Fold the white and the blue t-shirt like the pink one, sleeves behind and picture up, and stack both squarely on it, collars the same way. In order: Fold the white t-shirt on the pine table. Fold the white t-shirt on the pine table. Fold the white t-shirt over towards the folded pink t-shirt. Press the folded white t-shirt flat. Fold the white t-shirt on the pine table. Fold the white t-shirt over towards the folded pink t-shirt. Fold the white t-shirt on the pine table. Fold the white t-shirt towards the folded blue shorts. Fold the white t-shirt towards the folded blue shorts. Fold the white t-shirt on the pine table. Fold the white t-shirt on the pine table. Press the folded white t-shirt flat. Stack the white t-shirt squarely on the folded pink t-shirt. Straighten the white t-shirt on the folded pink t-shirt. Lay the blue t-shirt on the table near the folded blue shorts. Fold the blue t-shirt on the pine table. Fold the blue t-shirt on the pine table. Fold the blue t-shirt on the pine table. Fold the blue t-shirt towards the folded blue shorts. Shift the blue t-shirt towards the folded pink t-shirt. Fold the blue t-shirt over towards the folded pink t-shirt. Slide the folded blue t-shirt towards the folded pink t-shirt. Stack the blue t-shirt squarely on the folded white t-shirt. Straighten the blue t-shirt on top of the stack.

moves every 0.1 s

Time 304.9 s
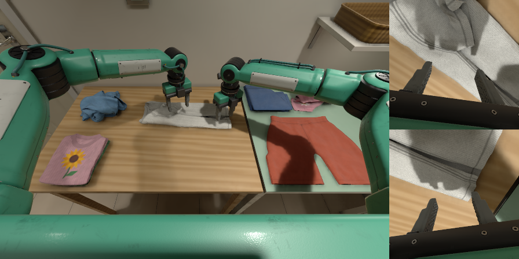C553 R534634368500600491589504545061e612565323 L484630376499600490589505544078e411554328 E500553

R497501495503516498500 L508502488503517500500
R497501496503516499504 L508502488503517500505
R497502496504516499500e502499499 L508503488503517500500
R496502495504516499504 L508504488503517500506
R496503495503516499500 L508505487503517500500
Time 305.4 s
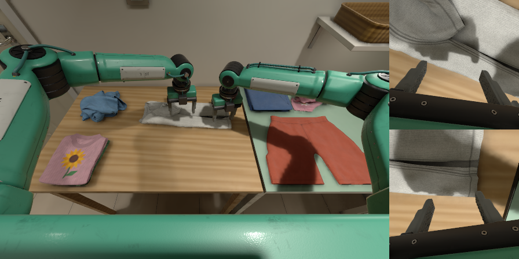C553 R532635366501600497599500516069e613565323 L489632371497600497599504514089e411554328 E500553

R496506495503516500500 L508508488503516500500
R496514494502514500500 L507517488502514500500
R497520494502511500500 L506524489501511500500
R498521496501506500500 L504524493500506500500
R498517497 L502520496
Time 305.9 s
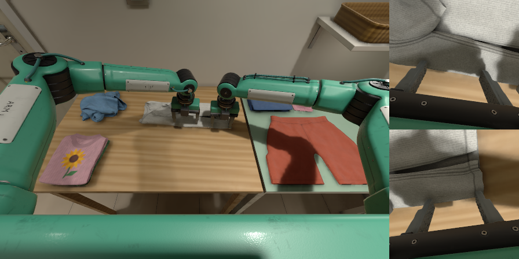C553 R531644364500600500600500497069e613569322 L492643366496600500600504495089e413559328 E500553

R499509498 L501511498
R500503499
L499499499
R500499499
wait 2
L500499500
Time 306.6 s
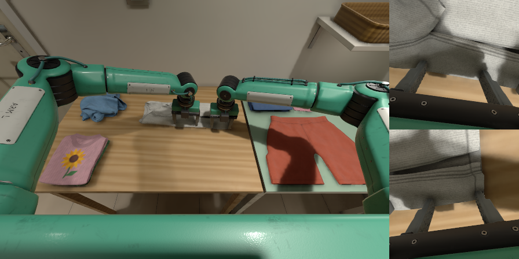C553 R531645364500600500600500497069e613571322 L492645366496600500600504495089e413560329 E500553

hold
hold
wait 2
R500501499
R500502499
R499503499
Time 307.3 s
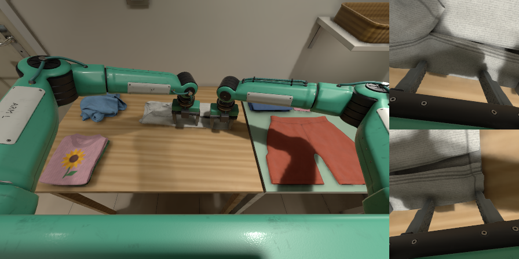C553 R531646364500600500600500497069e613571322 L492645366496600500600504495089e414560329 E500553

R499502499
R500502499
R500502500
hold
R500501499
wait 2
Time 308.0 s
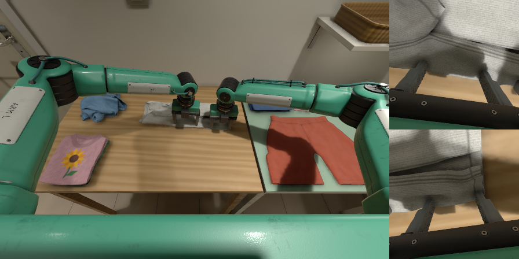C553 R531647364500600500600500497069e613572322 L492645366496600500600504495089e414560329 E500553

L497502499500501500500
L493503499
R500502499 L487502499
L483500499e489497497
L482500500
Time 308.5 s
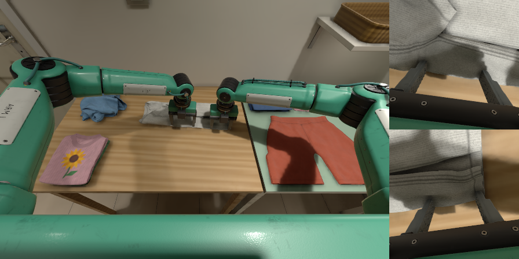C553 R531647364500600500600500497069e613572323 L487646366496600500600504495089e410560328 E500553

L482499501
L482499501500500499500
L481499501
L482499501
L482499501
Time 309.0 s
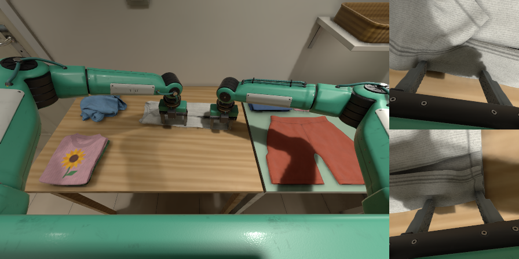C553 R531647364500600500600500497069e613572323 L478646367497600500600503494089e402559325 E500553

L482499501500500499500
L482499501
L482499501500500499500
L482498501500500499500
L482498501
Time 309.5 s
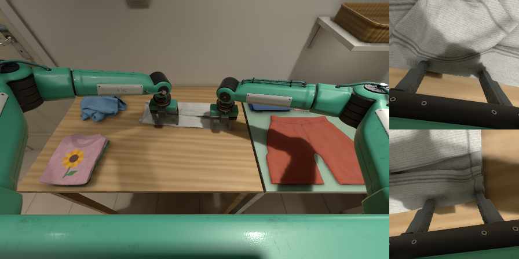C553 R531647364500600500600500497069e613572323 L468645368499600500600501494089e394559321 E500553

L483499501500500499500
L483499501
L482499500
L482499501
L482499501
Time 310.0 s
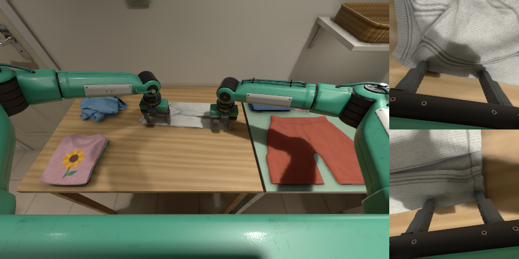C553 R531647364500600500600500497069e613572323 L459645368500600500600500494089e387559317 E500553

L486495502
L490490502
L494485502e497490499
L497483501
L500485501
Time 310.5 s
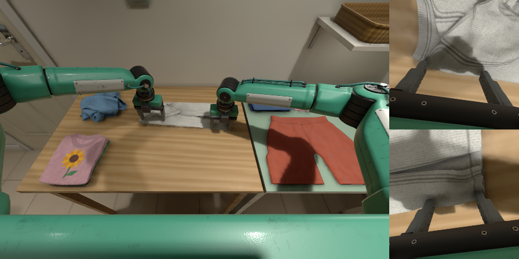C553 R531647364500600500600500497069e613572323 L454640369500600500600500494089e384555315 E500553

R500502499 L500490500
L500494500
hold
hold
hold
hold
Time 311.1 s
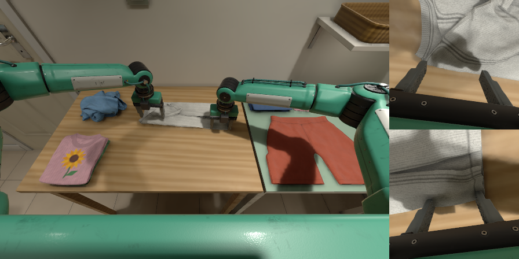C553 R531647364500600500600500497069e613572323 L454637370500600500600500494089e384554315 E500553

R499495499 L497496507500500500495
R497486499500501500500 L493492517500500500483
R490477500 L488489529499499500500
R482472500500501500497 L484489535498499500493
R469475501 L484494534498500500500
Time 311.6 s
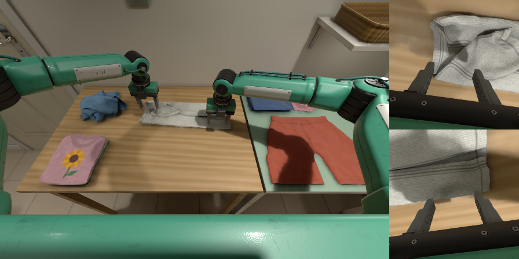C553 R525638364500600500600500496066e611569324 L448633383500600498600500495065e386554316 E500553

R459482502500500499495e465493517 L486498528498500500495
R454488502e458496518 L490501521498500500500
R453491502501500500496e457497516 L491501517499500501497
R453493502502500501500 L494501514499500501500
R453494502 L495500512
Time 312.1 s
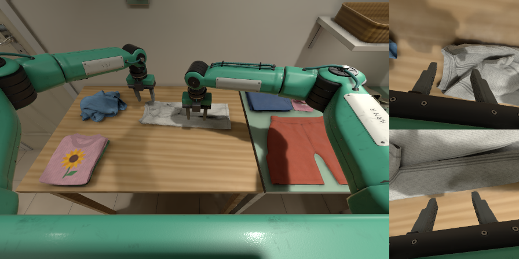C553 R501632365500600501600500496058e591566332 L443634393500600494600500495057e393556320 E500553

R453496502502500500500 L497501509499500500500
R453497503502500500496 L498502508500500500496
R453499504502499500500e453499505 L499502507
R454501504502500500500 L500501506
R454502504 L501501505
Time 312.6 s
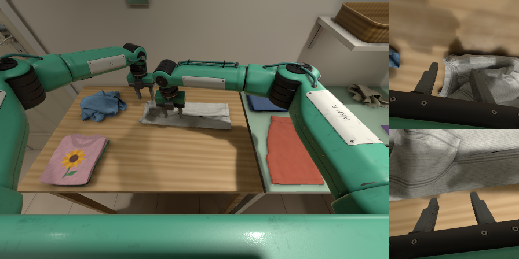C553 R476632366501600504600499496054e566566335 L442635397500600494600499495053e396558322 E500553

R454503504502500501500 L501502505
R453505505502500501500 L501502504
R454507505502501501496 L501501503500500500497
R454509504502501500500e445505487 L501502502
R456509504503500500500e446504484 L501502501
